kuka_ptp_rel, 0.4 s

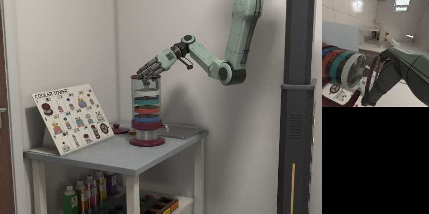R joints 38 10 107 64 -100 -133, 577 -116 322, 81 11 -57, -14 99 -1, 115, tips 20 -21 143, 28 132 146, 6 131 148, -16 125 146. Torso joints 833. Camera -238 1842 548, 35 -92 -17, -93 -36 -1

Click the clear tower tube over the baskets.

PTP_REL {A1 0.10, A2 0.40, A3 -0.54, A4 0.03, A5 -0.03, A6 -0.15}
